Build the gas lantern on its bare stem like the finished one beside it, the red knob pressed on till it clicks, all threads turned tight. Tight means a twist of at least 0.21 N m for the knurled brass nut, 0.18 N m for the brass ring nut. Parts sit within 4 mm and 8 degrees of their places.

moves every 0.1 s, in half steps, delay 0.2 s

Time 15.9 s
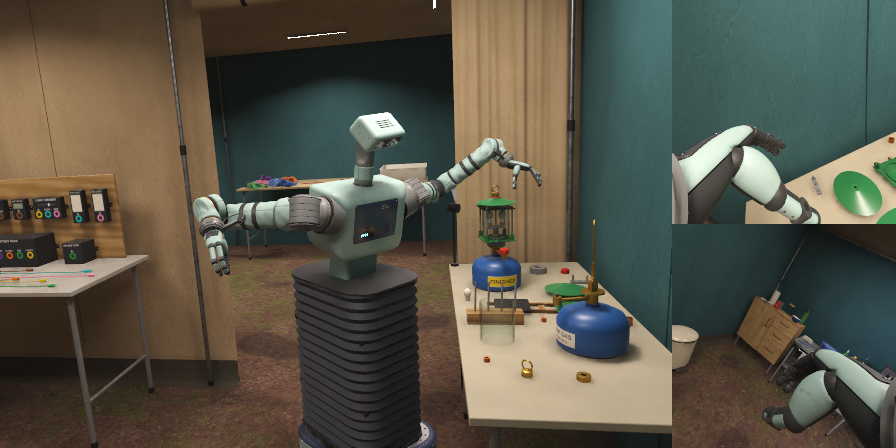C510 R422581565526593476499475403030t512518604i517560605m504560605e396563668 L679568746505587451401510507080t513507604i518415605m503414605e595574785

L535600515498492497500
L525602522500494500500e498564480
L518602526504498502500
L515600529505500504500
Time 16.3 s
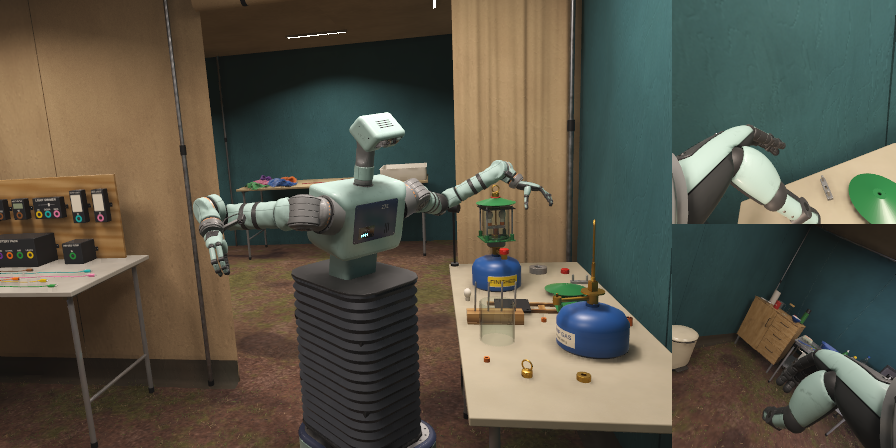C510 R422581565526593476499475403030t512518604i517560605m504560605e396563668 L689590748510586449401512502080t513507604i518415605m503414605e595588780

L513600532505502507500
L511600534506506508500
L508600533507508507500
L507598531508508509500
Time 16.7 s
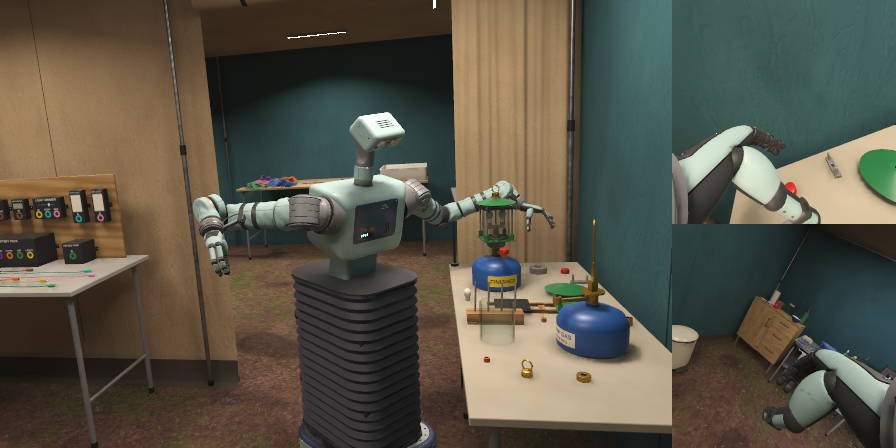C510 R422581565526593475499475403030t512518604i517560605m504560605e396563668 L692613755505587452400508503080t513507604i518415605m503414605e597596776

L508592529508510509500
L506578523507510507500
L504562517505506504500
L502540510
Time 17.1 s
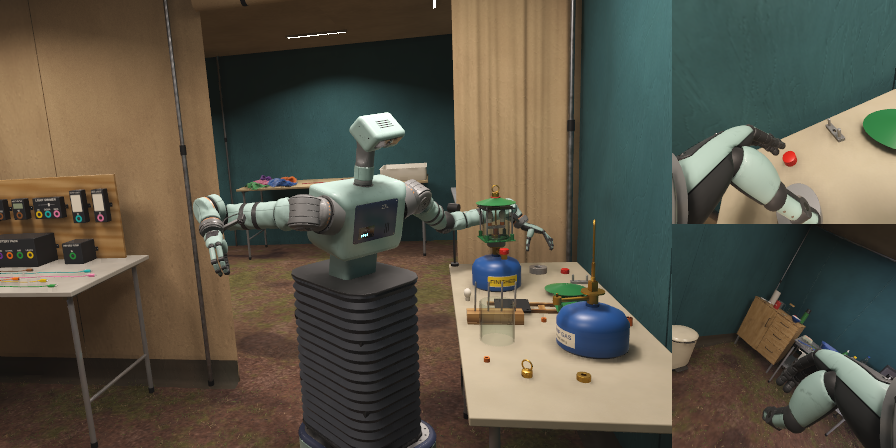C510 R422581565526593475499475403030t512518604i517560605m504560605e396563668 L694635762496590456401501511080t513507604i518415605m503414605e602600770

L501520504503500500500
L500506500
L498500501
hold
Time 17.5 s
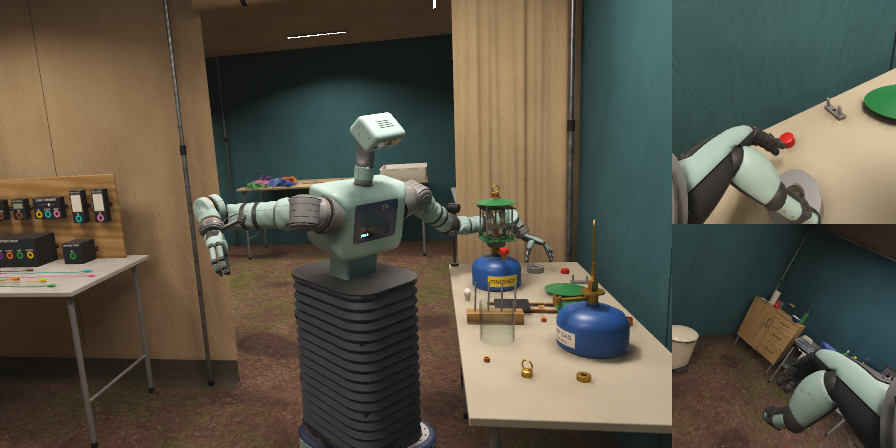C510 R422581565526593475499475403030t512518604i517560605m504560605e396563668 L694644764494590458401500513080t513507604i518415605m503414605e605601767

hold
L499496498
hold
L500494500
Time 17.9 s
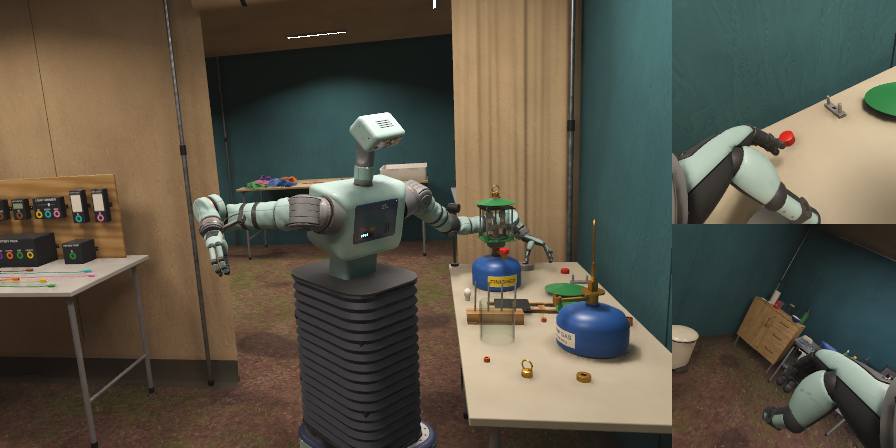C510 R422581565526593475499475403030t512518604i517560605m504560605e396563668 L694644764494591458401500513080t513507604i518415605m503414605e604602767

L497476502
L493458507503502498500
L488458511517506496500
L485468513531512493500e476492522
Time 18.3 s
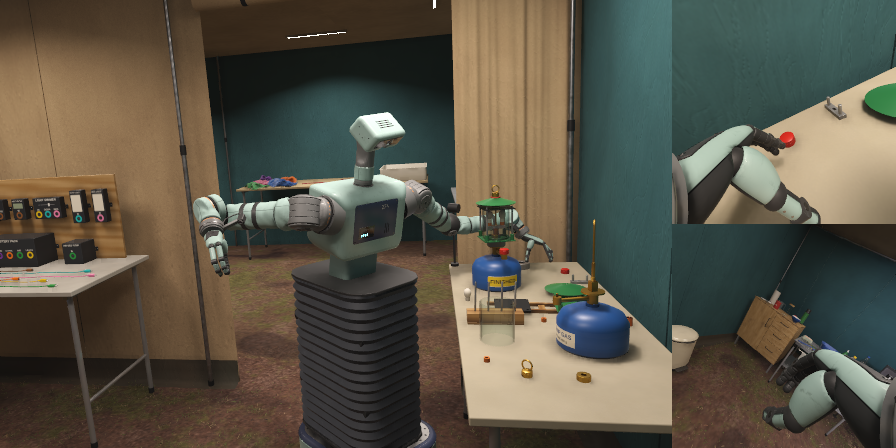C510 R422581565526593475499475403030t512518604i517560605m504560605e396563668 L694641765494591458401500513080t513507604i518415605m503414605e603600769

L483476514541516489500e473496521
L483480514544518486500e469496522
L481488515547518487500e468498520
L481496515547518484500
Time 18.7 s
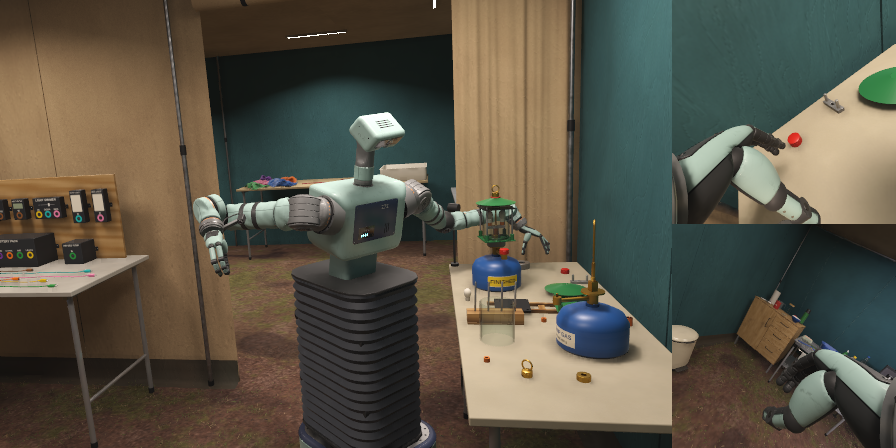C510 R422581565526593475499475403030t512518604i517560605m504560605e396563668 L691635769498599483403502523080t513507604i518415605m503414605e597599774

L484504516547518484500
L488512514547516484500
L489518512546514482500
L491522511542514483500
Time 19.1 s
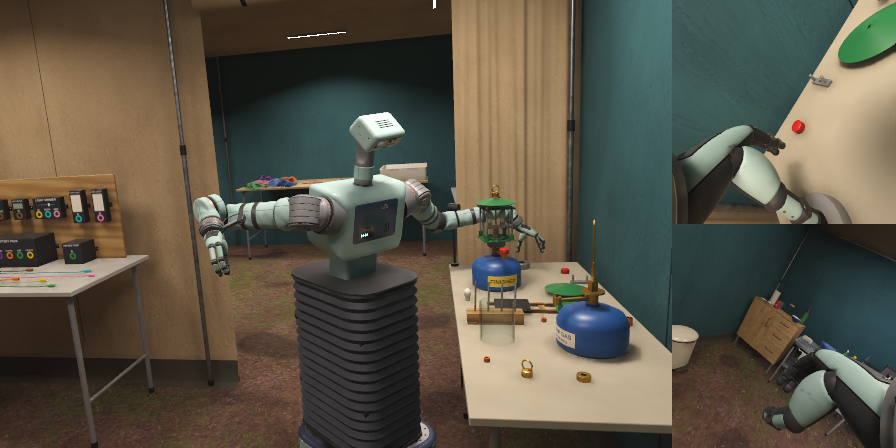C510 R422581565526593475499475403030t512518604i517560605m504560605e396563668 L688635773510598519407502537080t513507604i518415605m503414605e589601777

L493524507535512488500
L496524505528508491500
L500522503514504492500
L500520500503500498500
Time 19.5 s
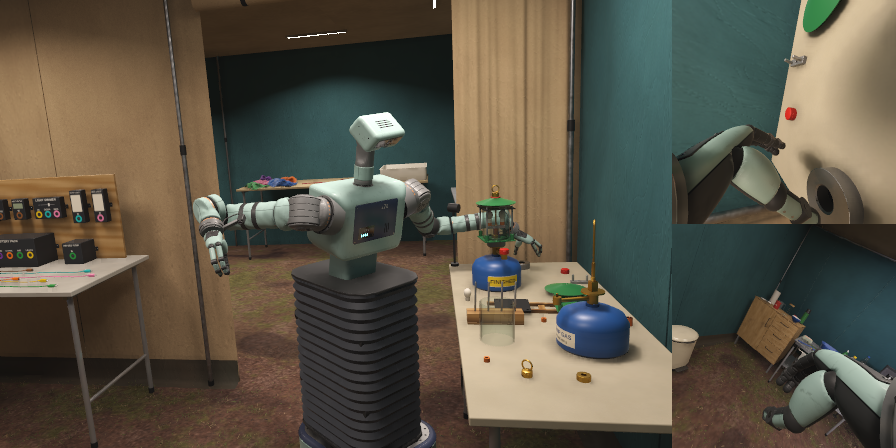C510 R422581565526593475499475403030t512518604i517560605m504560605e396563668 L686641776524586545411500546080t513507604i518415605m503414605e584606776

L498512501
hold
L500498500
hold
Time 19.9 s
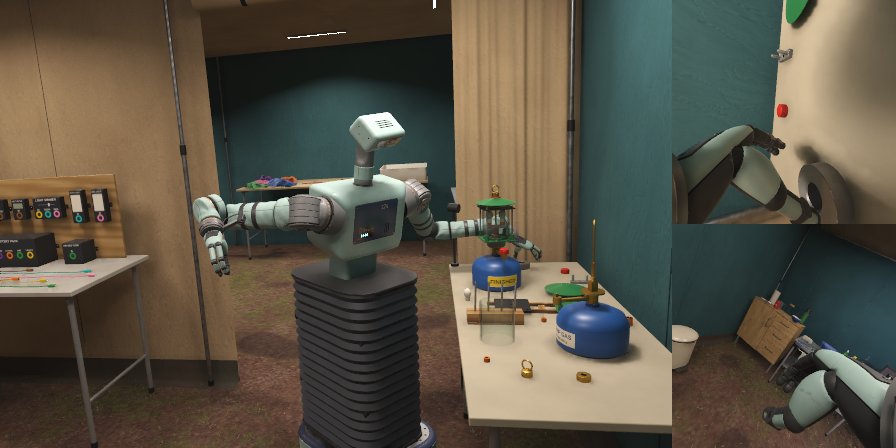C510 R422581565526593475499475403030t512518604i517560605m504560605e396563668 L686644777526584548412500547080t513507604i518415605m503414605e583607775

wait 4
L500498497
hold
hold
L500496500
hold
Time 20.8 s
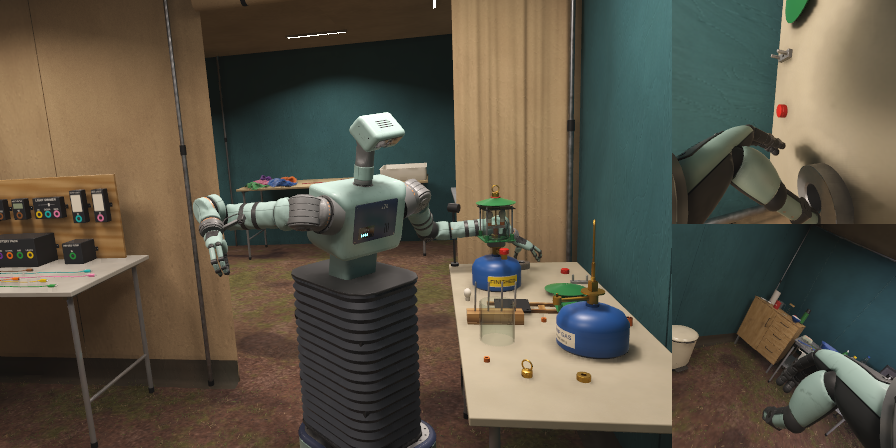C510 R422581565526593475499475403030t512518604i517560605m504560605e396563668 L687644777526584548411500546080t513507604i518415605m503414605e583607775

L498488501
L497472502
L495466506500492500500
L492472513500480500500
L491484518500470500500
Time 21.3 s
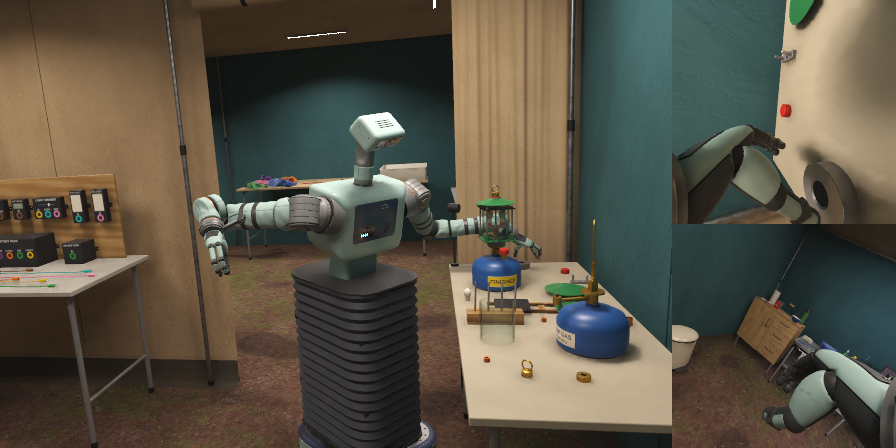C510 R422581565526593475499475403030t512518604i517560605m504560605e396563668 L686640777524584549410500544080t513507604i518415605m503414605e583606776

L496496522500462500500
L499510520501464502500
L499520513503474500500e512528472
L498522504502484499500
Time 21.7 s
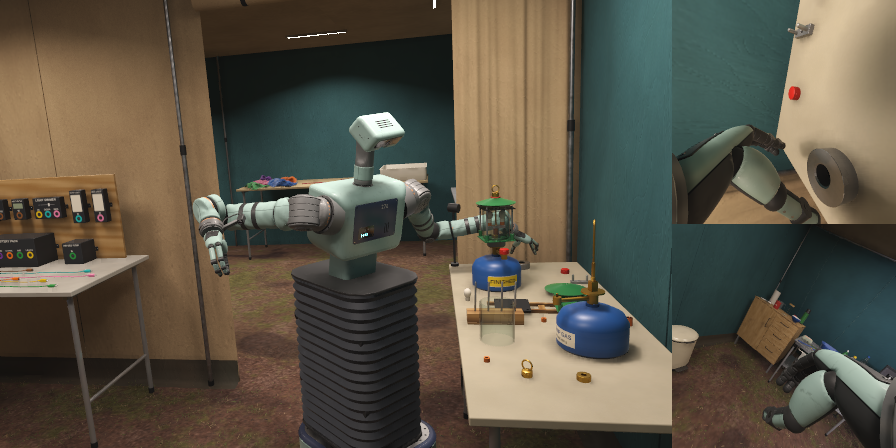C510 R422581565526593475499475403030t512518604i517560605m504560605e396563668 L684640782511584553402500520080t513507604i518415605m503414605e585609772

L498518501
L500512500
hold
hold
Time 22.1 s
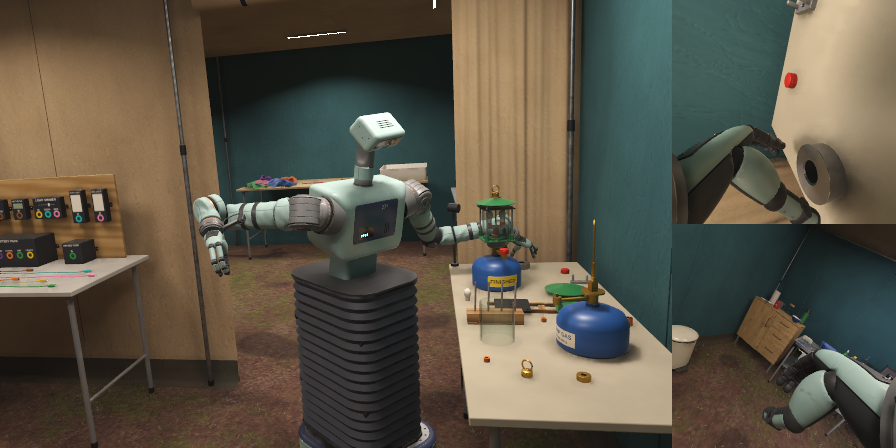C510 R422581565526593475499475403030t512518604i517560605m504560605e396563668 L684644783507584554401500513080t513507604i518415605m503414605e586613769

hold
L497504500
L497512500
L497518500
L499522498498500501500
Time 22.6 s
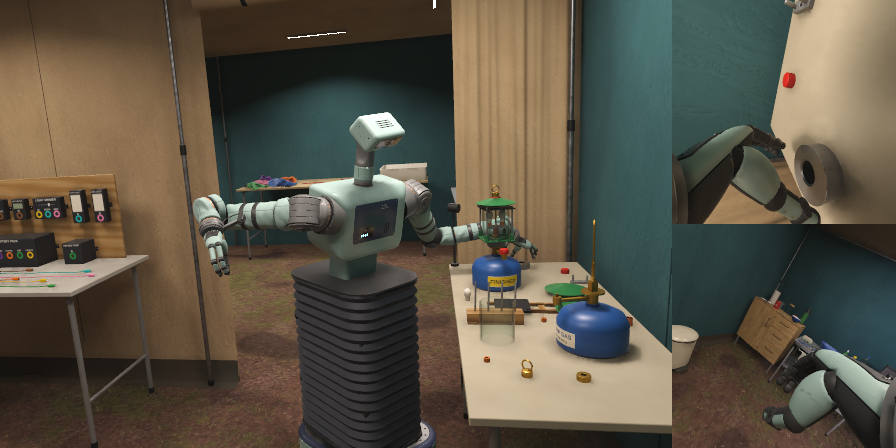C510 R422581565526593475499475403030t512518604i517560605m504560605e396563668 L684645783508584554401500513080t513507604i518415605m503414605e585614769

L499522498
L499518498
L499512498
L498508501
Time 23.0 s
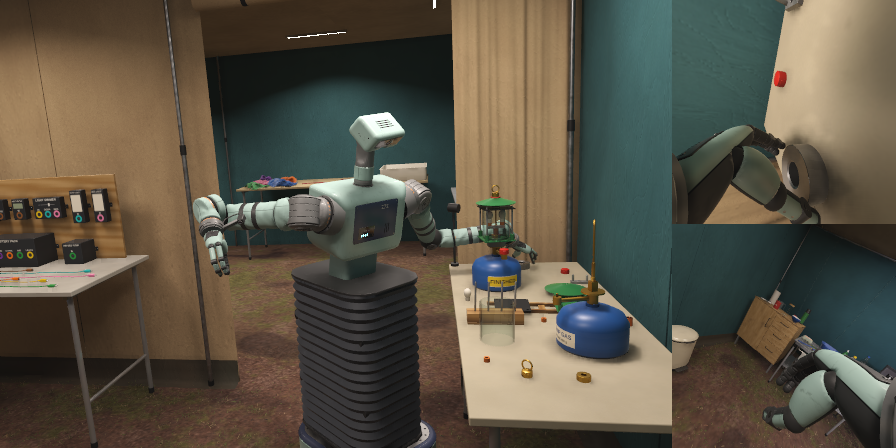C510 R422581565526593475499475403030t512518604i517560605m504560605e396563668 L684651783507584554401500513080t513507604i518415605m503414605e585615767

hold
hold
L499498498
hold
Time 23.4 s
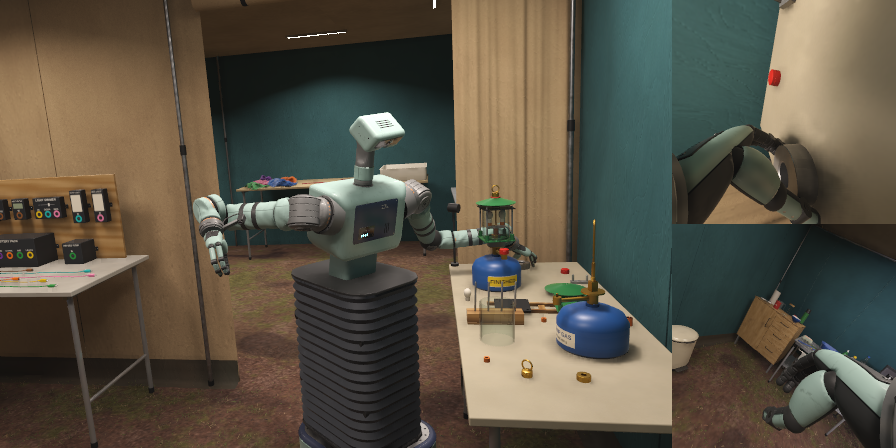C510 R422581565526593475499475403030t512518604i517560605m504560605e396563668 L683653783507584554401500513080t513507604i518415605m503414605e585615767

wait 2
Lt500494500i500503500m500505500
hold
Lt500494500i500503500m500505500
Lt500495500i500503500m500505500
Lt500494500i500504500m500505500
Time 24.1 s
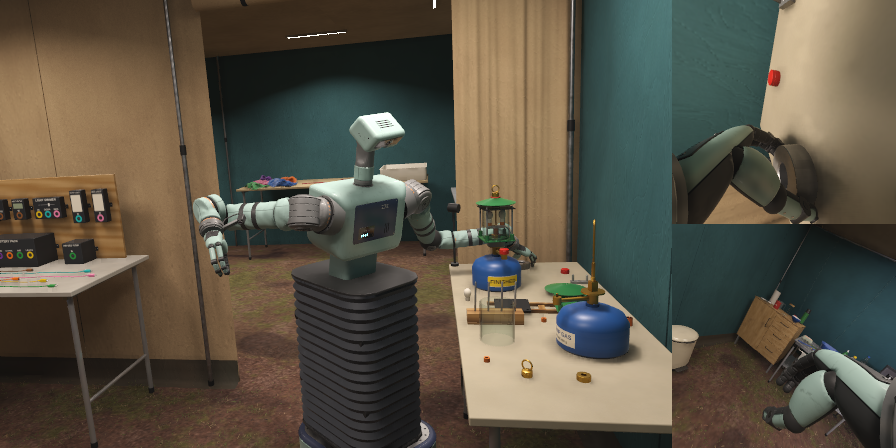C510 R422581565526593475499475403030t512518604i517560605m504560605e396563668 L683653783507584554401500513070t513501604i518418606m504419605e585615767

Lt500494500m500505500
Lt500499500i500503499m500501500
Lt500492500i500502500m500502500
Lt500484500i500507501m500505500
L500496500t501478499i500511502m500507500
L502486496i499512501
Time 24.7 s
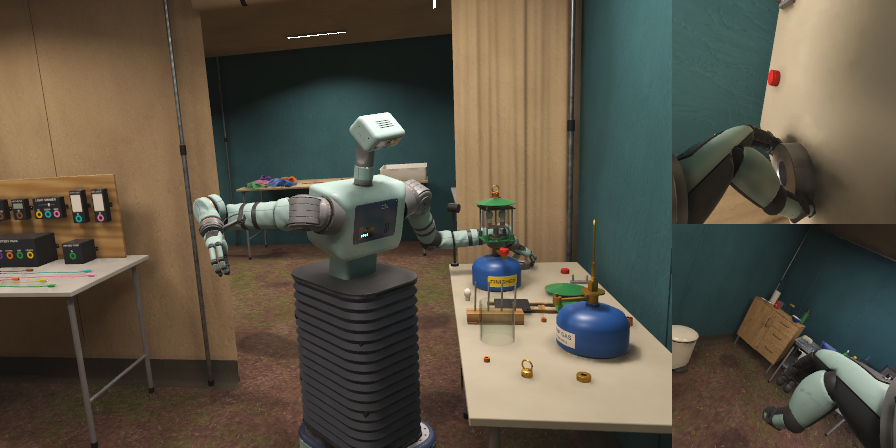C510 R422581565526593475499475403030t512518604i517560605m504560605e396563668 L683653783507584554401500513063t513497604i518421605m503422605e585615767

L504466492t500480498i499514500m500509499
L510444483497504502500
L515424473492510506500
L520410462489518508500
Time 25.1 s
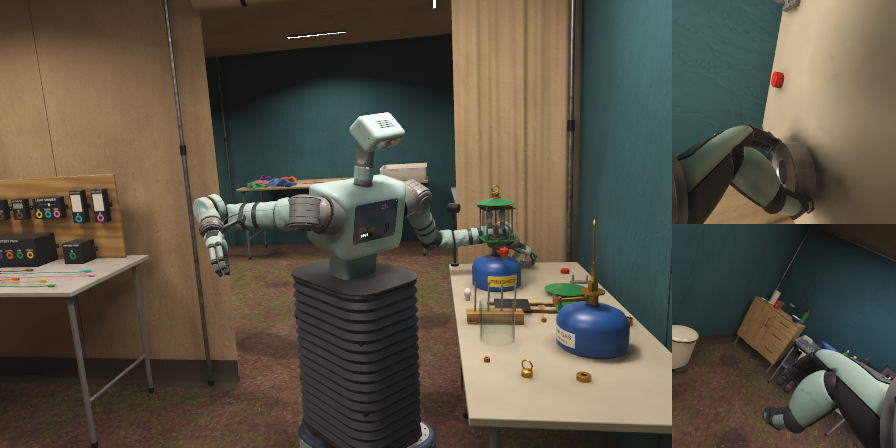C510 R422581565526593475499475403030t512518604i517560605m504560605e396563668 L684648781507584553401500514061t513495604i518422606m503422605e586613768

L526400453486522508500
L528396449484524509500
L529394448484528509500
L528396446483530507500
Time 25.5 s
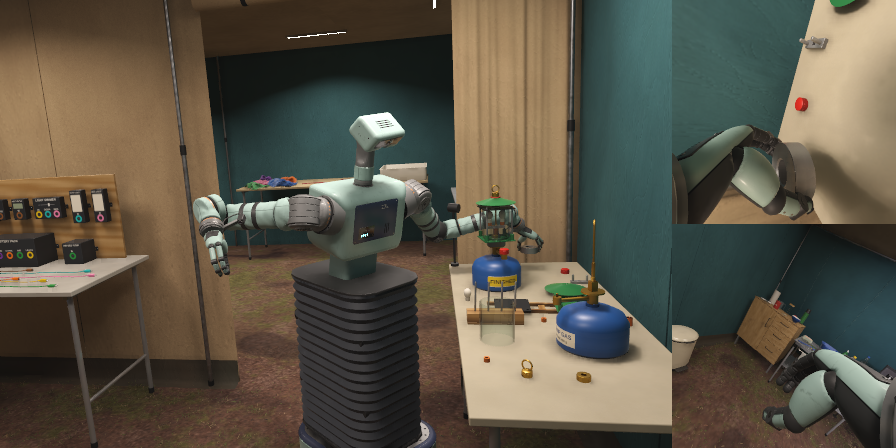C510 R422581565526593475499475403030t512518604i517560605m504560605e396563668 L689629772509589544404496528061t513496604i518422605m503423605e595604772

L528396446485530506500
L530398445486530508500e560438488
L530398445486532508500e561436479
L530398445486532505500
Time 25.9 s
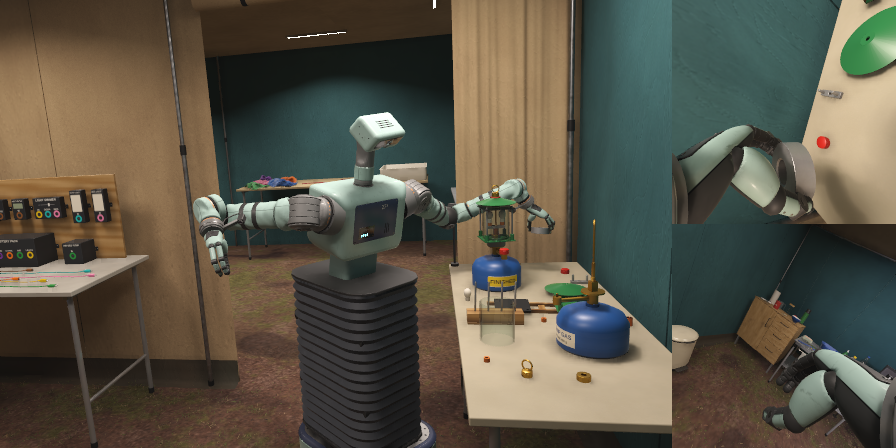C510 R422581565526593475499475403030t512518604i517560605m504560605e396563668 L696606760512594531413495549061t513496604i518422605m503423605e608590771

L529400443488532504500
L527402440488534504500
L524404437488534501500
L522406431490534500500
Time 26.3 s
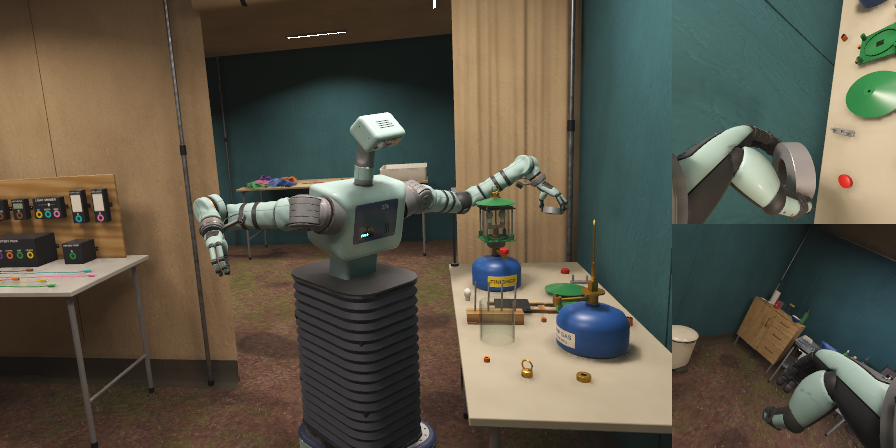C510 R422581565526593475499475403030t512518604i517560605m504560605e396563668 L703585747514597518429497570061t513496604i518422605m503423605e621573765

L519408426490536500500
L513420435492530499500
L506442449496520498500
L503458459496516498500
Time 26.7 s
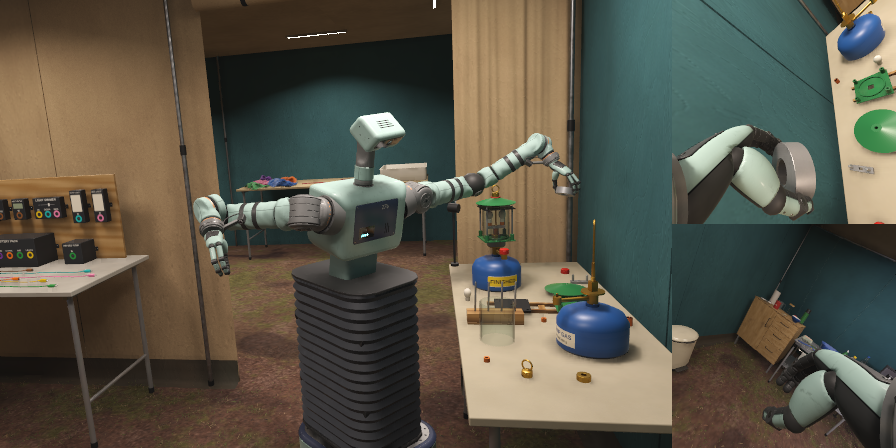C510 R422581565526593475499475403030t512518604i517560605m504560605e396563668 L708565731516598506450503586061t513496604i518422605m503423605e629554754

L504462463496516498500
L504462463496516498500
L502460454496518498500
L502456443495520496500
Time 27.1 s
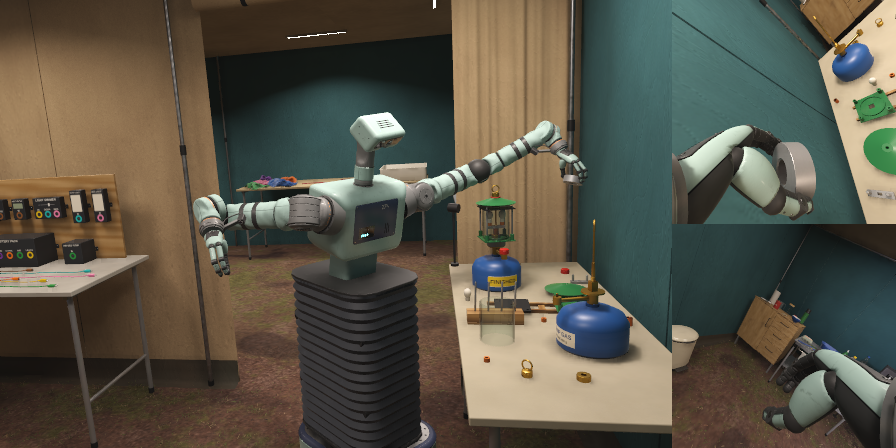C510 R422581565526593475499475403030t512518604i517560605m504560605e396563668 L709556722518598502462505592061t513496604i518422605m503423605e631545746

L499452432497522495500
L495448416497526495500
L489444400495530493500
L482448393496530491500
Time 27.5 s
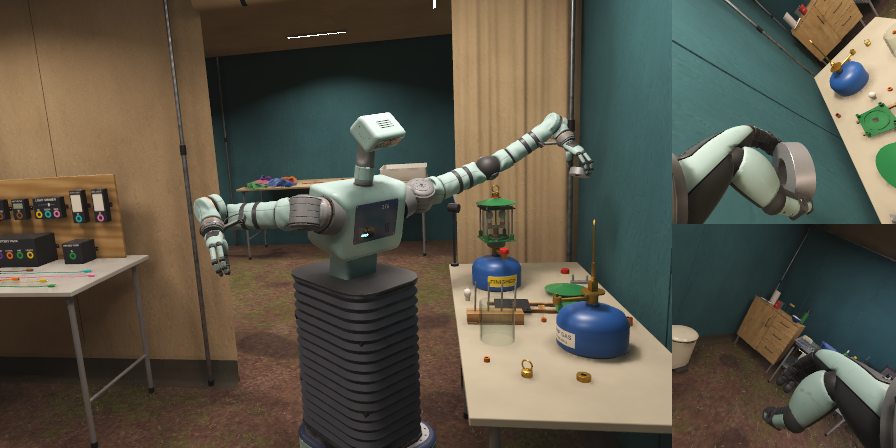C510 R422581565526593475499475403030t512518604i517560605m504560605e396563668 L710548709520598496477509597061t513496604i518422605m503423605e637541730

L475458391498530490500
L472470390498530490500
L469482390498530490500
L466488392498528490500
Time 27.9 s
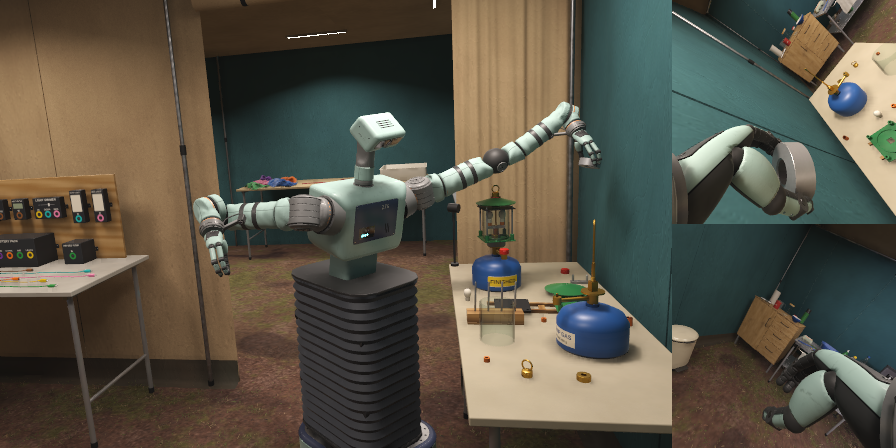C510 R422581565526593476499475403030t512518604i517560605m504560605e396563668 L707539684524596489501511599061t513496604i518422605m503423605e638536715

L463492391499526491500
L461496391499524491500
L459500392498524490500
L457504393498522490500
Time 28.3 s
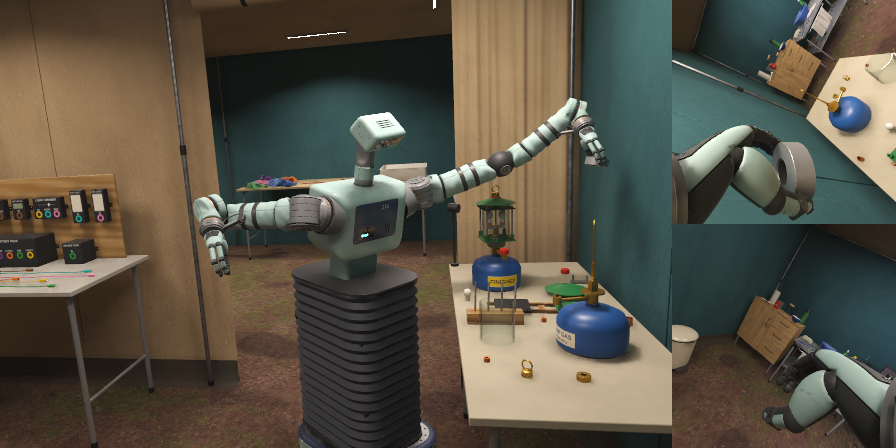C510 R422581565526593476499475403030t512518604i517560605m504560605e396563668 L700537659528594483522510597061t513496604i518422605m503423605e639539705

L454508396499520488500
L452512397498520487500
L452516399498518490500
L449524402498516490500
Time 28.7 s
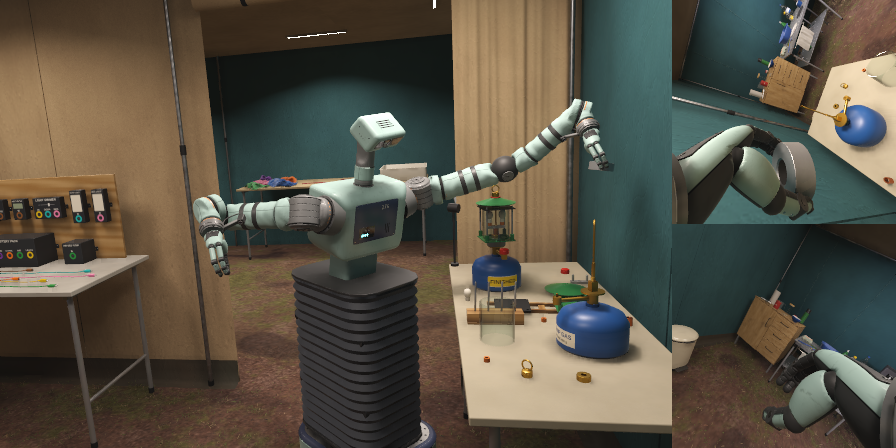C510 R422581565526593476499475403030t512518604i517560605m504560605e396563668 L690539635534592478539508592061t513496604i518422605m503423605e639544694

L444528405499516488500
L442534409499516488500
L441540412498514490500
L443544415498512490500
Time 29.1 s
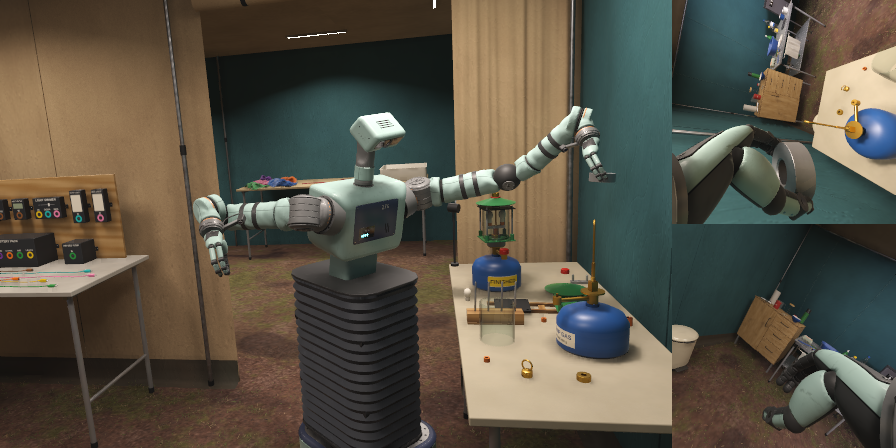C510 R422581565526593476499475403030t512518604i517560605m504560605e396563668 L679545612539588473551504586061t513496604i518422605m503423605e637550684

L447546420499510491500
L454542434498508494500
L464538452498506494500
L479528473
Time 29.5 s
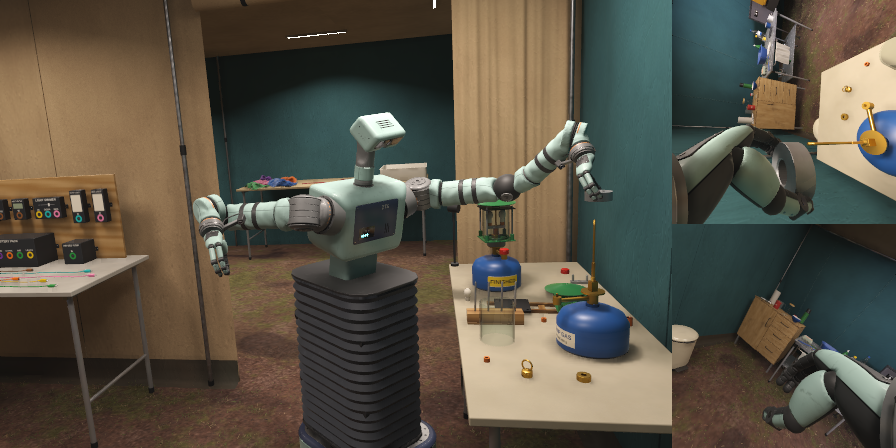C510 R422581565526593476499475403030t512518604i517560605m504560605e396563668 L667556593543585469558500581061t513496604i518422605m503423605e633558675

L490518490
L496510498
hold
hold
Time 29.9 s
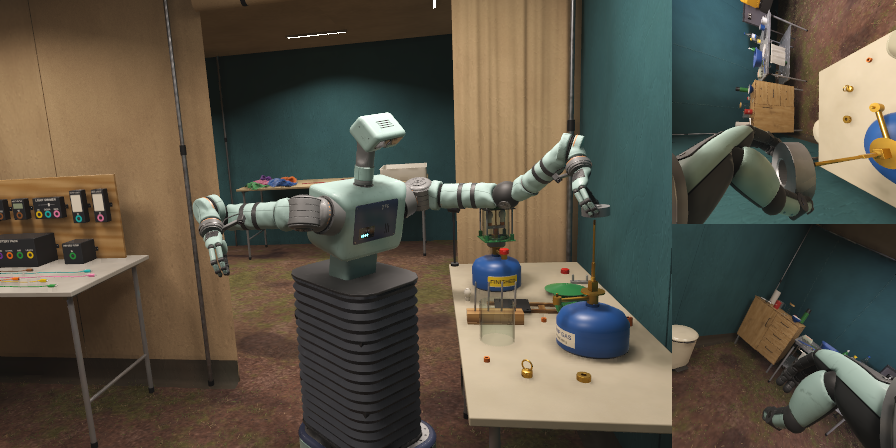C510 R422581565526593476499475403030t512518604i517560605m504560605e396563668 L663562587544584468559500580061t513496604i518422605m503423605e633561674

hold
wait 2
L499496506
L500496507
hold
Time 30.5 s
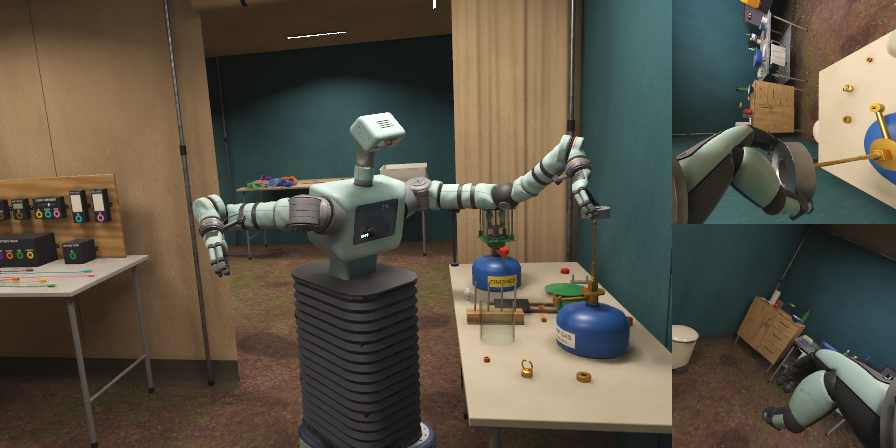C510 R422581565526593476499475403030t512518604i517560605m504560605e396563668 L663563587544584468559500580061t513496604i518422605m503423605e633562674

hold
hold
L497498502503500505500
L495500503506500508500
L497508502505500507500
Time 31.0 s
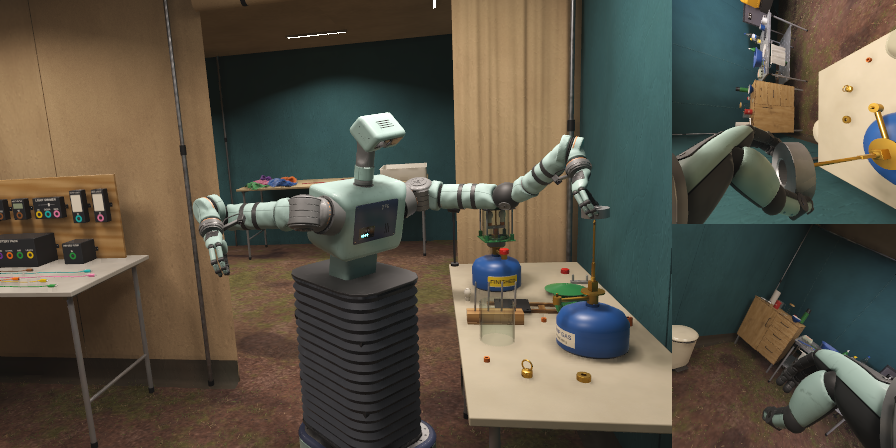C510 R422581565526593476499475403030t512518604i517560605m504560605e396563668 L663563587543584468559500580061t513496604i518422605m503423605e632561673

L500522503
L500540503
L500554503
L500562503m502508500
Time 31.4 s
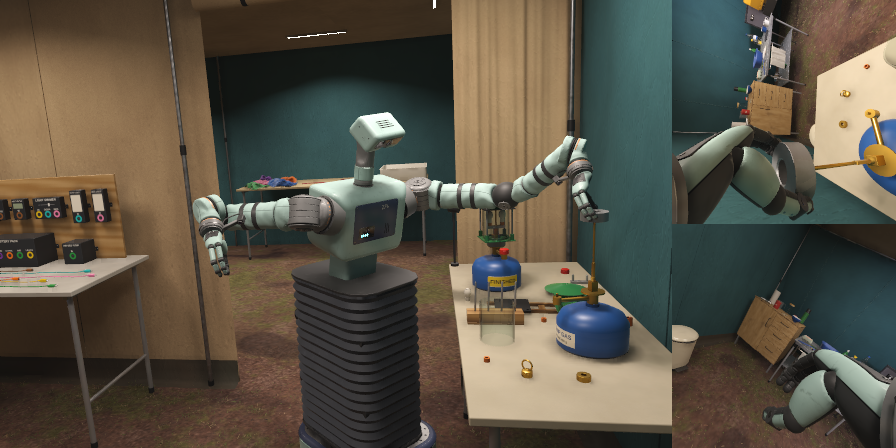C510 R422581565526593476499475403030t512518604i517560605m504560605e396563668 L663567587540587471559500580061t513496604i518422605m503423605e633564674

L500568503
L500572503
L500572503
L498572504
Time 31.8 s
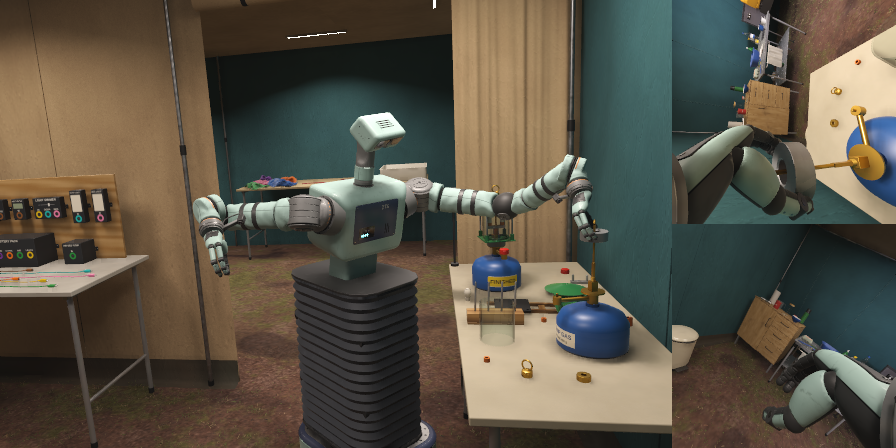C510 R422581565526593476499475403030t512518604i517560605m504560605e396563668 L663582587540587471559500580061t513496604i518422605m504423605e633574677

L498570504
L500558503
L500546503
L500532503
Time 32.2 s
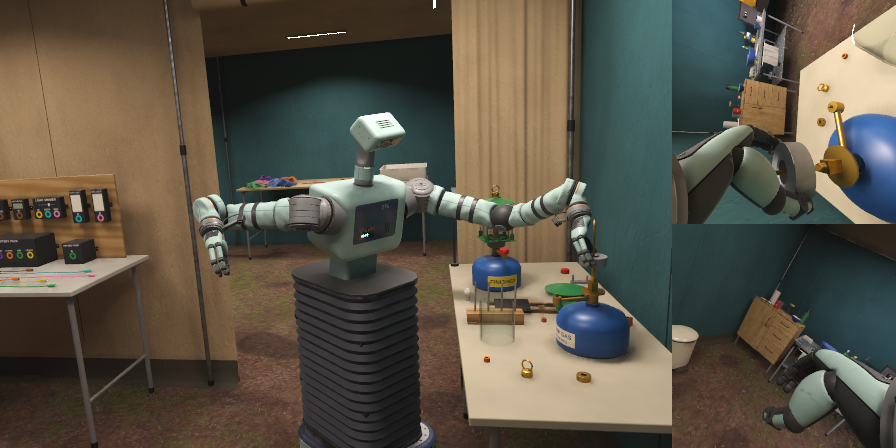C510 R422581565526593476499475403030t512518604i517560605m504560605e396563668 L662598587540587471559500580061t513496604i518422605m504423605e632583679

L498516501
L500506503
L500500503
hold
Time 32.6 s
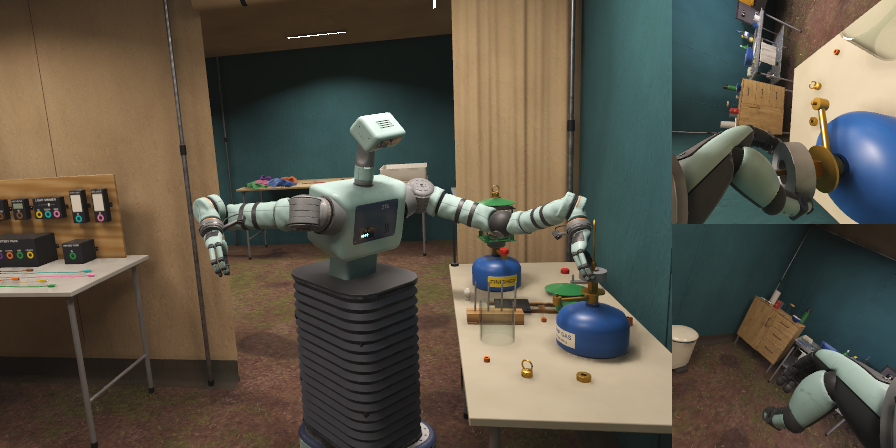C510 R422581565526593476499475403030t512518604i517560605m504560605e396563668 L662605587540587471559500580061t513496604i518422605m504423605e631586680

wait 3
L500498503497500500500
hold
L500500503499500498500
L500504503
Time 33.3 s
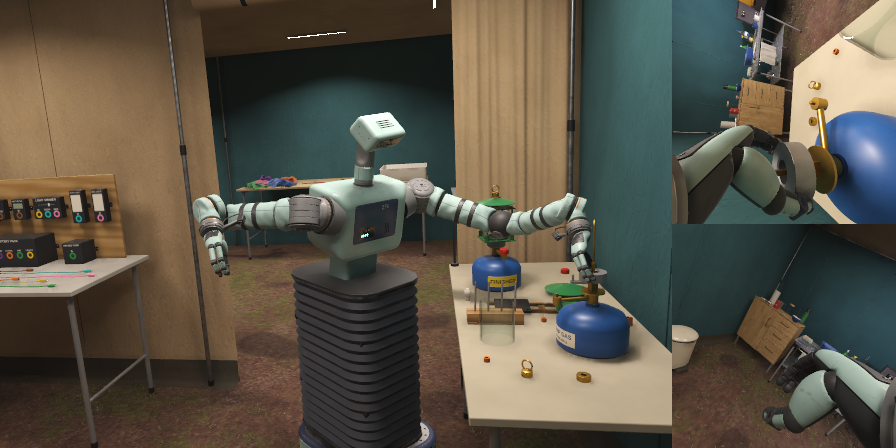C510 R422581565526593476499475403030t512518604i517560605m504560605e396563668 L663606587540587470559500580061t513496604i518422605m504423605e631587680

L500506503
L500506503t502480498m500508499
L500506503
L500508503
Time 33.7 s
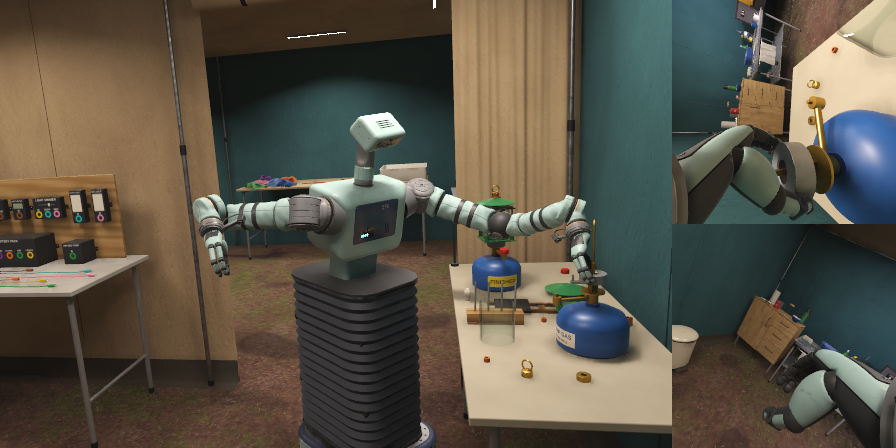C510 R422581565526593476499475403030t512518604i517560605m504560605e396563668 L663607587541586470559500580061t513496604i518422605m504423605e631588681

L500508503
L498506501
L498506501
L500506503
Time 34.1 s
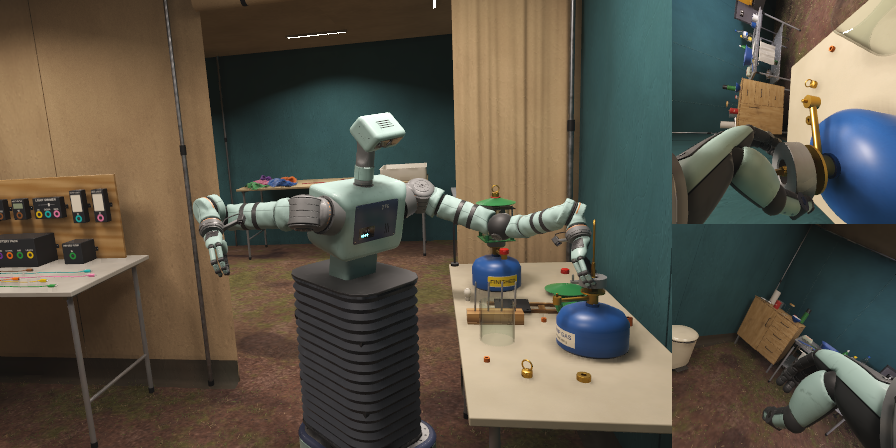C510 R422581565526593476499475403030t512518604i517560605m504560605e396563668 L663610587541586470560500580061t514496604i518422605m504423605e630589681

L500506503
L500506503
L500506503
L500504503
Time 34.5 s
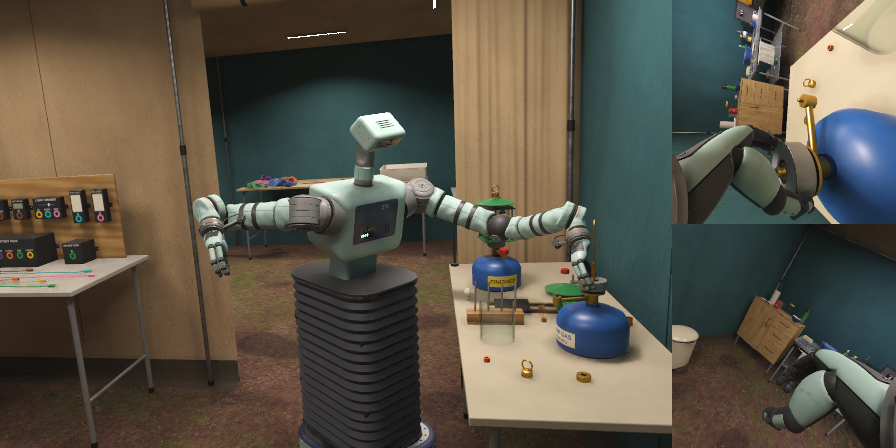C510 R422581565526593476499475403030t512518604i517560605m504560605e396563668 L663612587541586470560500580060t514496604i518422605m504423605e630590681

L500502503
hold
Lt500480499
hold
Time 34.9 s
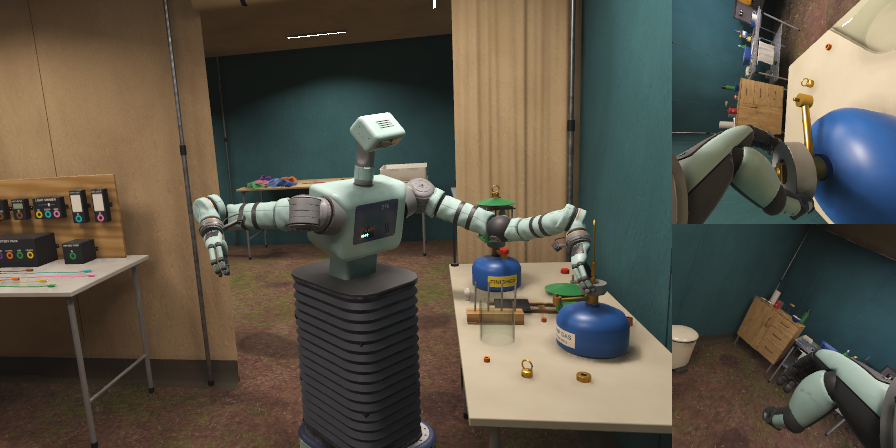C510 R422581565526593476499475403030t512518604i517560605m504560605e396563668 L663613587541586470560500580060t514496604i518422605m504423605e630590681

L500498503
hold
Lt500484500i499510501m500506500
Lt500495500i500503500m500502500
L500496503t500501500i500499500m500499500
L498496504i500499500m500499500
L496492505t500501500i500498500m500498500
L489478508t501502500i500498500m500498500
